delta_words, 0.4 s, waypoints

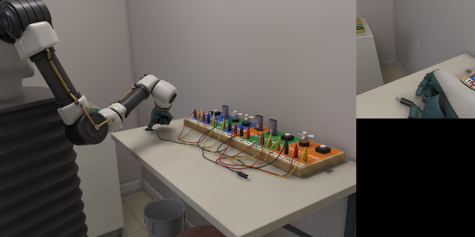R -124 383 1230, -46 88 16, 33 0 94, 10, tips 17 29 106, 18 65 107, 6 44 74, -10 40 66, -21 39 59. Base. Camera 1261, -1 28 96, 100 5 0

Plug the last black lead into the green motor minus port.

R left 12 down 21 away 3 cw 1 close 7t500505498i501494499m500500498r500500499l500500500 B500500500
